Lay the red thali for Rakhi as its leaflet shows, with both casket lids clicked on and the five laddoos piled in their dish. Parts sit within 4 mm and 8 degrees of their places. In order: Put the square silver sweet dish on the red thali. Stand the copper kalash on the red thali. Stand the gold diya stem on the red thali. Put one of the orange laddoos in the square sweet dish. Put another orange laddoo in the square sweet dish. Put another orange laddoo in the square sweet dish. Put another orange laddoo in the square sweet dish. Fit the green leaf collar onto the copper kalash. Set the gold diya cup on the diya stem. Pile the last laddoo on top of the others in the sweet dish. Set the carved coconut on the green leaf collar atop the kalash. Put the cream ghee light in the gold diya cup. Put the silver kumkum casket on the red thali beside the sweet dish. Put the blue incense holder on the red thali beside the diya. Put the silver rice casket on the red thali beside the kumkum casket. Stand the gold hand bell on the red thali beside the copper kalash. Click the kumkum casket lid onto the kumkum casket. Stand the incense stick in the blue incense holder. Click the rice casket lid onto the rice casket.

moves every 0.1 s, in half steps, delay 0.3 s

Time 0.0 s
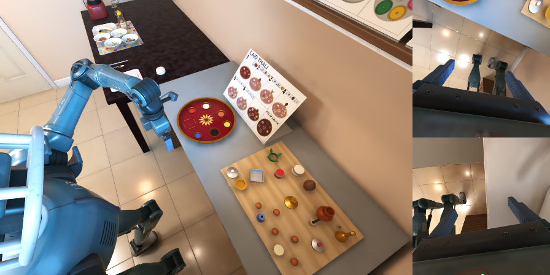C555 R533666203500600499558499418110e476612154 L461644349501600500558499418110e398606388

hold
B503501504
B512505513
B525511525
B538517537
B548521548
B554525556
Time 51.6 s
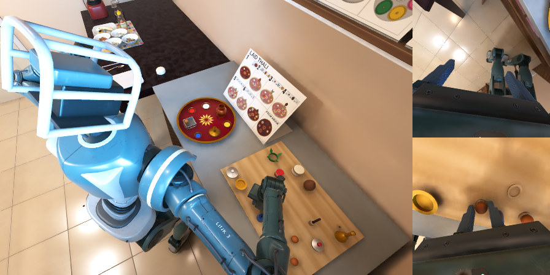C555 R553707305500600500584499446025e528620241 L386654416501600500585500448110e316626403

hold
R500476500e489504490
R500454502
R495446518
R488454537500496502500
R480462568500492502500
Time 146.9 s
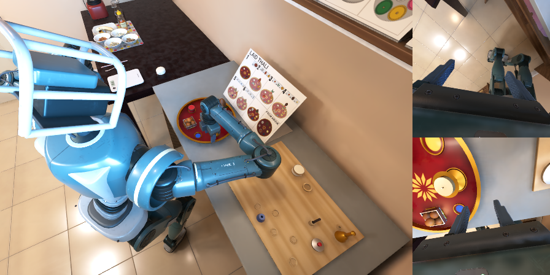C555 R507692375501600501545501411053e547636313 L377654416501600500585500448110e308626403

R560488396
R558490397
R560494398
R560496398
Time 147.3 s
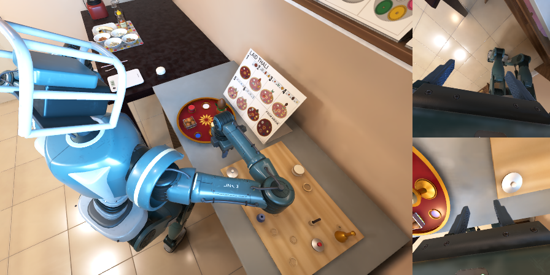C555 R519690356501600501545501411053e546632285 L377654416501600500585500448110e308626403

R560500398
R560502398e433482395
R560506398
R559508400
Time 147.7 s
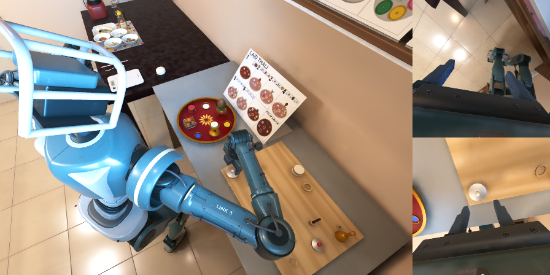C555 R531689334500600501545500411053e536627259 L377654416501600500585500448110e308626403

R560512398
R557516399
R555520405e445488460
R547522414e456496469
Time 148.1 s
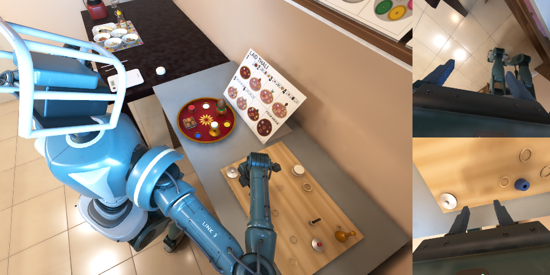C555 R543691313500600500545500411053e521624242 L377654416501600500585500448110e308627403

R536524435
R522524459
R511518481
hold
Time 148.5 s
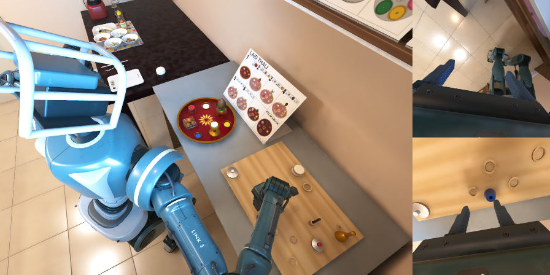C555 R553695295500600500545500411053e511622235 L377654416501600501585500448110e308626403

hold
R500500500
hold
R500512500
R500526502
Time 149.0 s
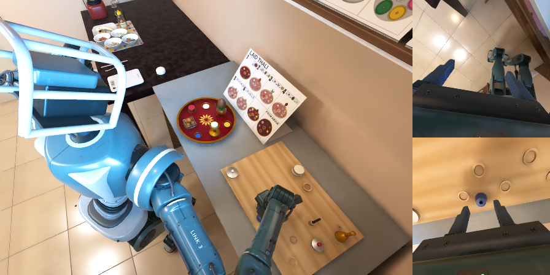C555 R555698293500600499545499411053e511621235 L377654416501600500585500448110e308626403

R500534502
R500536500
R498530498
R500522500
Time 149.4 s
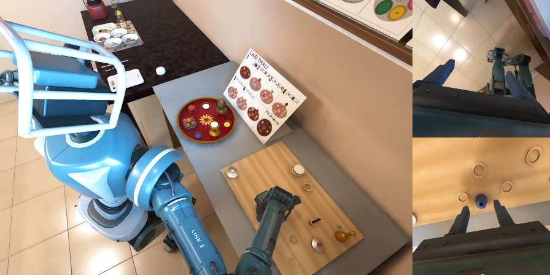C555 R555702293501600499545499411053e512622236 L377654416501600500585500448110e308626403

R500512500
hold
hold
hold
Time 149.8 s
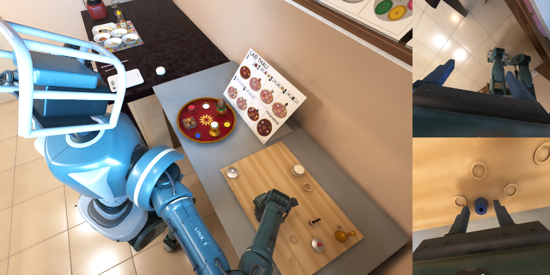C555 R554707293500600499545499411053e514622237 L377654416501600500585500448110e308626403

R500500500500500500470
hold
hold
hold
hold
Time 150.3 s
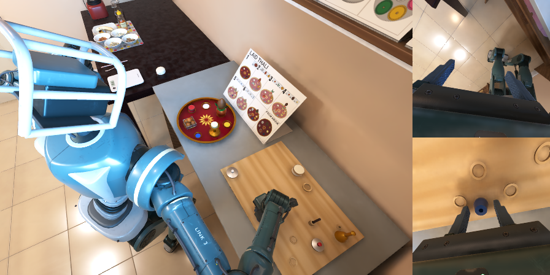C555 R554707293501600499545499411046e514622237 L377654416501600500585500448110e308626403

hold
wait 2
R499484506500500500490
R496466516e496506497
R483460544
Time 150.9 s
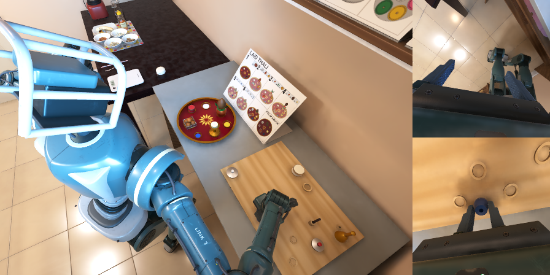C555 R554707293500600499545499411030e514622237 L377654416501600500585500448110e308626403

R469466572
R460474591
R456480595
R449486598
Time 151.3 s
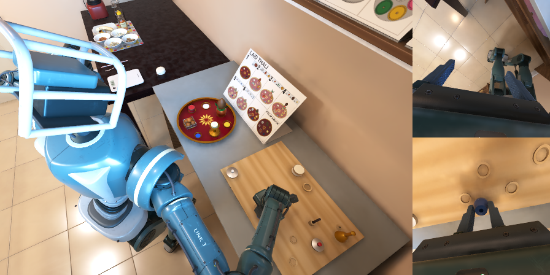C555 R552701299501600499545499411030e516623238 L377654416501600501585500448110e308626403

R447490597
R443492595
R442492592
R440494592
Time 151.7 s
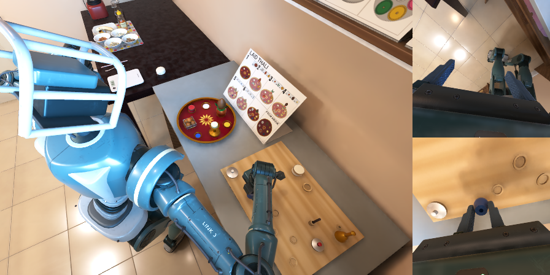C555 R542697319501600499545499411030e528625249 L377654416501600501585500448110e308626403

R438496592
R436498592
R436498590e542514613
R434500589
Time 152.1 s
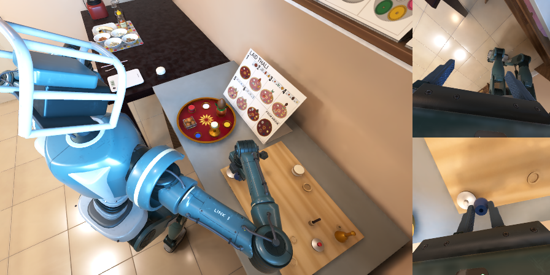C555 R530696338501600500545499411030e540630267 L377654416501600501585500448110e308626403

R434500589
R434502589
R434504589
R432508589
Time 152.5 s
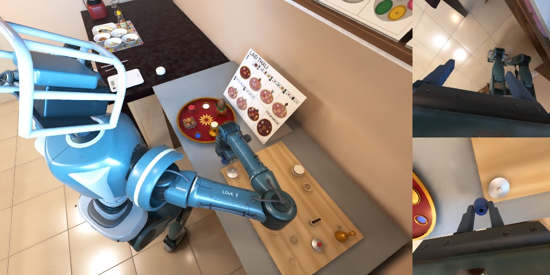C555 R516696357501600500545499411030e547633292 L377654416501600501585500448110e308626403

R434510587
R436512588e474514609
R438516588e464510608
R444522581
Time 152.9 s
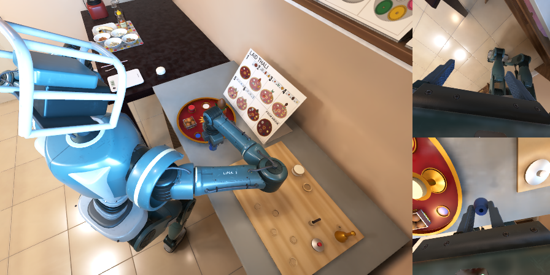C555 R502697376501600500545500411030e546637318 L377654416501600501585500448110e308626403

R454526568
R471528544
R486526524
R495516507
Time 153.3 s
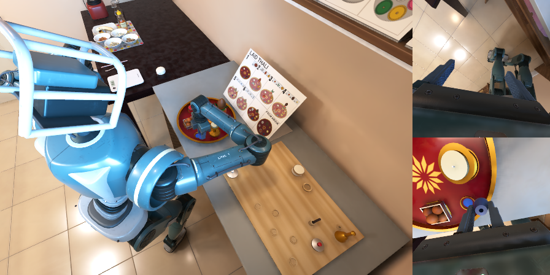C555 R490701393501600500545500411030e538640337 L377654417501600501585500448110e308626403

hold
R500500500
hold
hold
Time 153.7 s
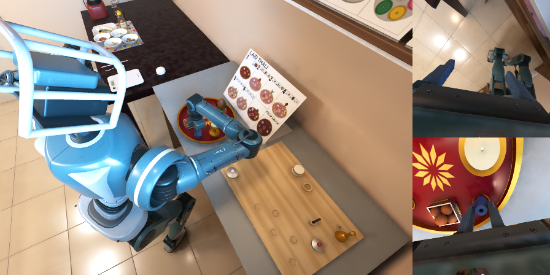C555 R487705397501600501545500411030e536642340 L377654416501600500585500448110e308626403

R500504500
R500508500
R500512500
R500512500
R500512500
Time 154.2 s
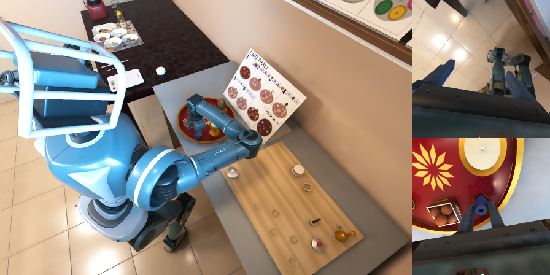C555 R487706397501600501545500411030e536643340 L377654416501600500585500448110e308626403

R500512500
R500512500
R500512500
R500500500
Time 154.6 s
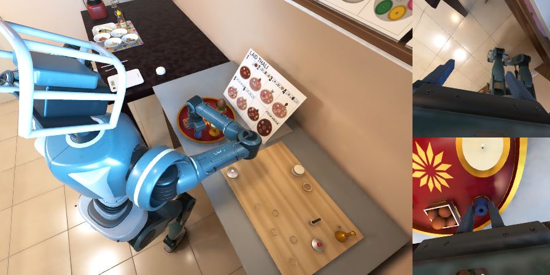C555 R487708398501600501545500411030e535644340 L377654416501600500585500448110e308626403

hold
hold
hold
hold
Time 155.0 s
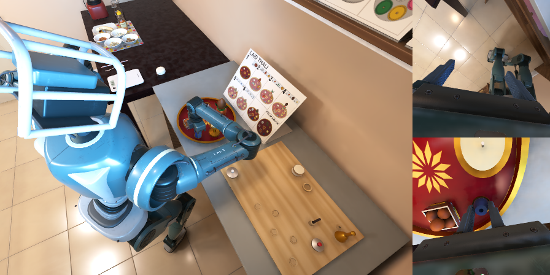C555 R487709398501600501545500411030e535644340 L377654416501600500585500448110e308626403

hold
R500500500500500500519
hold
hold
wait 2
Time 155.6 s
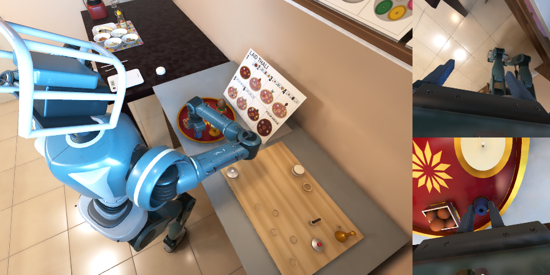C555 R487709398501600501545500411035e535644340 L377654416501600500585500448110e308626403

hold
R500496498
R500480498
R505462497
R521456479
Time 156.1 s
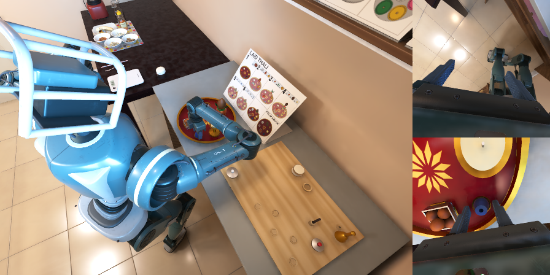C555 R487709397501600501545500411049e536644340 L377654416501600500585500448110e308626403

R545460458
R565468441
R581476433
R589482430e536476394
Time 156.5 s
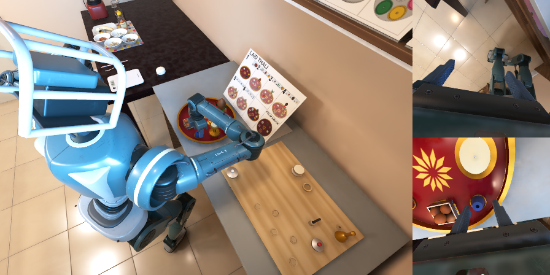C555 R491701393501600501545500411049e539640334 L377654417501600500585500448110e308626403

R591488433
R592492437
R596496439
R597500444
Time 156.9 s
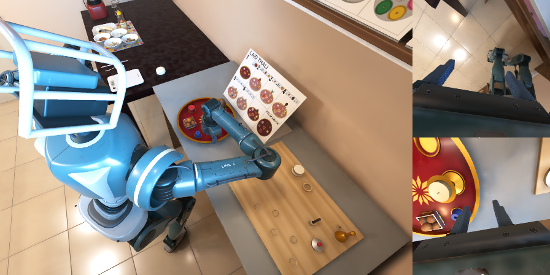C555 R512696378501600501545500411049e547636313 L377654416501600500585500448110e308626403

R599504444
R599508448
R603510449
R603508449
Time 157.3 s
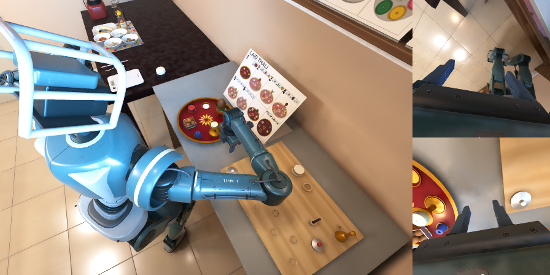C555 R529696367500600500545500411049e547634294 L377654416501600500585500448110e308626403

R600506450
R602502451
R602502451
R602500451
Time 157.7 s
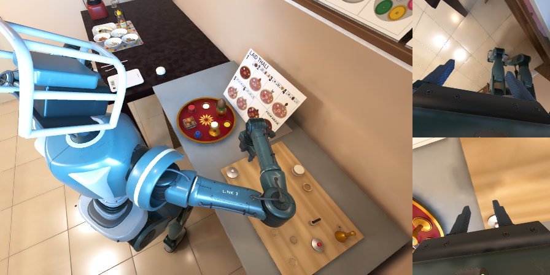C555 R551698356500600500545500411049e545633282 L377654416501600500585500448110e308626403

R598500450
R590500453e499490490
R579500455
R560498466
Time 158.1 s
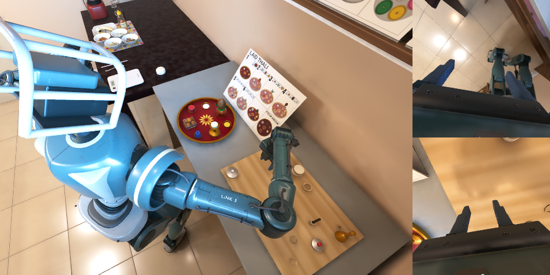C555 R572698346500600499545499411049e544632277 L377654416501600500585500448110e308626403

R540500478500500500500
R520500491
hold
hold
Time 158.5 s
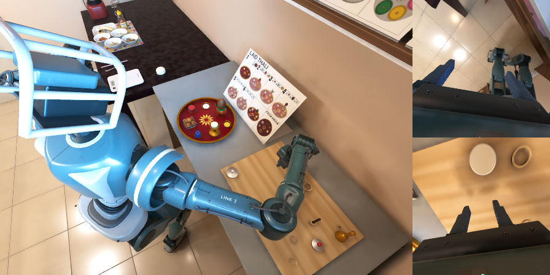C555 R585698339500600499545499411049e544631276 L377654416501600500585500448110e308626403

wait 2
B501499500
B505495500
B514487500
B523479500
